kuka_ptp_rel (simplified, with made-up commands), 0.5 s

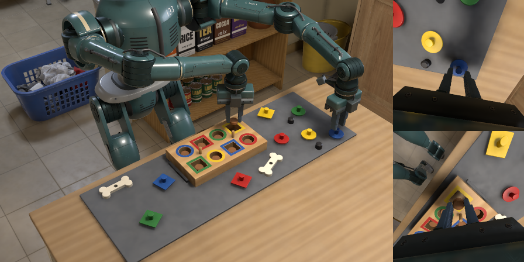R joints 100 -4 -104 81 -78 77 -63, 410 104 81, 0 0 -100, 57 82 0, 26. L joints 91 36 -101 45 98 -82 8, 610 374 58, 0 0 -100, 0 100 0, 27. Torso joints 399. Base. Camera 1353 -683 1073, -63 43 -65, 57 82 -2

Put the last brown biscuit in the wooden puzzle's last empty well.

R: PTP_REL {A1 -0.77, A2 -0.02, A3 -0.62, A4 0.05, A5 -0.66, A6 -0.71, A7 0.12}
R: GRIP(22.7)
L: PTP_REL {A1 -0.38, A2 -0.09, A3 0.04, A4 -0.18, A5 -0.05, A6 0.32, A7 -0.08}
